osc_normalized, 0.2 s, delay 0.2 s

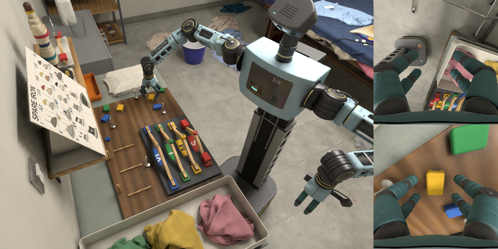R 285 -636 58, 0 0 -100, -70 72 0, 57, tips 18 -36 131, 19 37 131, -19 37 131, -19 -37 131. L 359 378 292, 0 0 -100, 100 0 0, 54, tips 18 35 131, 19 -35 131, -19 -34 131, -19 35 131. Base. Camera 922 362 1091, -46 -48 -75, -74 68 2

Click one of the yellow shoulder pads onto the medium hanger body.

[0.000, 0.000, 0.000, 0.000, 0.000, 0.000, 0.48, 0.000, 0.008, -0.006, 0.000, -0.015, -0.007, 0.000, -0.016, -0.007, 0.000, 0.021, -0.005, 0.000, 0.000, 0.000, 0.000, 0.000, 0.000, 0.02, 0.000, 0.000, 0.000, 0.000, 0.000, 0.000, 0.000, 0.000, 0.000, 0.000, 0.000, 0.000, 0.000, 0.000, 0.000]
